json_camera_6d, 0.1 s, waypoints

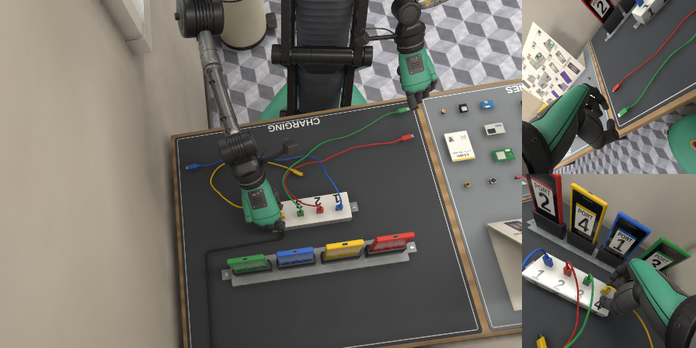R 44 95 993, 31 28 91, 15 93 -33, 13, tips 15 27 124, 16 67 125, 6 43 71, -10 40 62, -21 39 57. L 367 -194 1074, 26 30 92, -18 -92 36, 11, tips 18 -29 106, 17 -65 107, 6 -43 74, -10 -40 66, -21 -39 60. Base. Camera 1021, -10 -35 -93
{"right": {"position": [0.044, 0.095, 0.993], "rotation": [0.938, -0.243, -0.246, 0.153, 0.930, -0.334], "gripper": 0.013, "thumb": [0.015, 0.027, 0.124], "index": [0.016, 0.067, 0.125], "middle": [0.006, 0.043, 0.071], "ring": [-0.010, 0.040, 0.062], "little": [-0.021, 0.039, 0.057]}, "left": {"position": [0.367, -0.194, 1.074], "rotation": [-0.949, 0.257, 0.183, -0.180, -0.917, 0.355], "gripper": 0.011, "thumb": [0.018, -0.029, 0.106], "index": [0.017, -0.065, 0.107], "middle": [0.006, -0.043, 0.074], "ring": [-0.010, -0.040, 0.066], "little": [-0.021, -0.039, 0.060]}, "base": [0.000, 0.000, 0.000]}

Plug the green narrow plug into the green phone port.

{"right": {"position": [0.044, 0.095, 0.994], "rotation": [0.939, -0.245, -0.243, 0.157, 0.930, -0.331], "gripper": 0.013, "thumb": [0.015, 0.027, 0.124], "index": [0.015, 0.067, 0.125], "middle": [0.006, 0.043, 0.072], "ring": [-0.010, 0.041, 0.063], "little": [-0.021, 0.039, 0.057]}, "left": {"position": [0.366, -0.194, 1.074], "rotation": [-0.949, 0.257, 0.182, -0.180, -0.917, 0.356], "gripper": 0.011, "thumb": [0.018, -0.029, 0.106], "index": [0.017, -0.065, 0.107], "middle": [0.006, -0.044, 0.074], "ring": [-0.011, -0.040, 0.066], "little": [-0.020, -0.039, 0.060]}, "base": [0.000, 0.000, 0.000]}
